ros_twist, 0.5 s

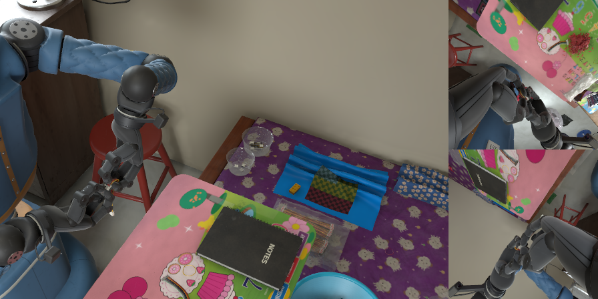R 488 37 466, 22 90 38, 7 38 -92, 0, tips 17 38 108, 25 55 109, 6 45 63, -14 43 56. L 490 39 466, -18 -89 -41, -7 -41 91, 0, tips 17 -35 108, 25 -54 109, 6 -44 75, -13 -41 67. Camera 963 -453 1254, -28 64 -72, 90 43 4

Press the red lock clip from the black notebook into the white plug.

right_twist: {linear: {x: 0.000, y: 0.000, z: 0.000}, angular: {x: 0.00, y: 0.00, z: 0.00}}
right_gripper: {position: 0.000}
right_thumb: {thumb_x: 0.000, thumb_y: 0.000, thumb_z: 0.000}
right_index: {index_x: 0.000, index_y: 0.000, index_z: 0.000}
right_middle: {middle_x: 0.000, middle_y: 0.000, middle_z: 0.000}
right_ring: {ring_x: 0.000, ring_y: 0.000, ring_z: 0.000}
left_twist: {linear: {x: 0.001, y: -0.002, z: 0.000}, angular: {x: 0.00, y: 0.00, z: 0.00}}
left_gripper: {position: 0.000}
left_thumb: {thumb_x: 0.000, thumb_y: -0.005, thumb_z: -0.002}
left_index: {index_x: 0.000, index_y: 0.004, index_z: -0.001}
left_middle: {middle_x: 0.000, middle_y: 0.000, middle_z: -0.009}
left_ring: {ring_x: 0.000, ring_y: 0.000, ring_z: -0.010}
